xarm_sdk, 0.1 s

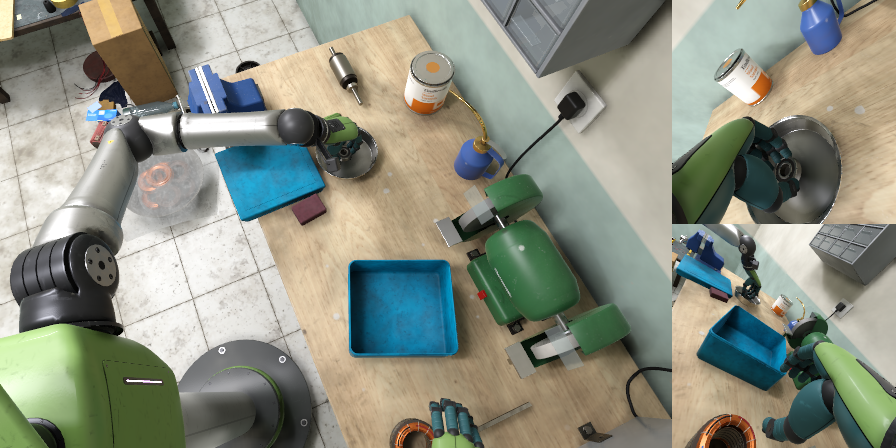R 518 -118 161, 12 32 -94, 34 87 34, 62, tips 15 8 124, 21 85 126, 4 86 125, -12 86 122, -28 88 110. L 532 498 37, 3 2 -100, -93 -35 -4, 27, tips 15 -26 124, 21 -68 125, 4 -70 126, -12 -62 121, -28 -65 109. Camera 380 -16 953, 9 35 -93, 97 -25 -1
right.set_servo_cartesian([518.3, -118.5, 161.4, 159.8, -0.3, 158.8])
right.set_gripper_position(551)
right.move_thumb(15.2, 8.3, 124.4)
right.move_index(21.0, 85.4, 125.6)
right.move_middle(4.0, 85.7, 125.3)
right.move_ring(-12.4, 86.0, 121.7)
right.move_little(-27.8, 88.4, 109.5)
left.set_servo_cartesian([531.7, 498.4, 37.5, -177.8, 0.3, -69.3])
left.set_gripper_position(242)
left.move_thumb(15.2, -26.4, 123.8)
left.move_index(21.1, -67.8, 125.4)
left.move_middle(3.8, -69.6, 125.7)
left.move_ring(-12.1, -62.1, 121.2)
left.move_little(-27.9, -64.7, 109.2)

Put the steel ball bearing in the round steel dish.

right.set_servo_cartesian([518.2, -118.5, 161.4, 159.8, -0.3, 158.8])
right.set_gripper_position(555)
right.move_thumb(15.3, 8.2, 124.4)
right.move_index(21.0, 85.9, 125.6)
right.move_middle(4.0, 85.9, 125.3)
right.move_ring(-12.4, 85.8, 121.7)
right.move_little(-28.0, 87.9, 109.5)
left.set_servo_cartesian([531.7, 498.4, 32.5, -177.8, 0.3, -69.4])
left.set_gripper_position(111)
left.move_thumb(19.5, -66.1, 105.7)
left.move_index(20.0, -43.2, 116.4)
left.move_middle(4.8, -53.2, 119.7)
left.move_ring(-12.1, -62.0, 121.2)
left.move_little(-27.9, -64.6, 109.3)
